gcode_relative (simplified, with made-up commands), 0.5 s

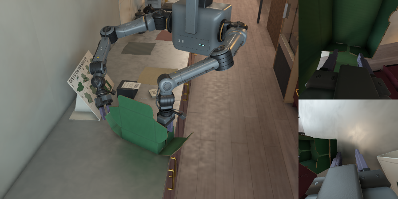R 614 -257 57, 33 50 -80, 17 -87 -47, 43. L 598 122 87, 1 0 -100, -100 2 -1, 63. Base. Camera 1597 727 1063, -68 -48 -55, -55 83 -4

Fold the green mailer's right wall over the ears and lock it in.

T1 G91 G1 X3.6 Y68.6 Z34.7 A1.3 B0.1 C0.8 S59.5
T2 G91 G1 X0.0 Y0.0 Z0.0 A0.0 B0.0 C0.0 S64.3
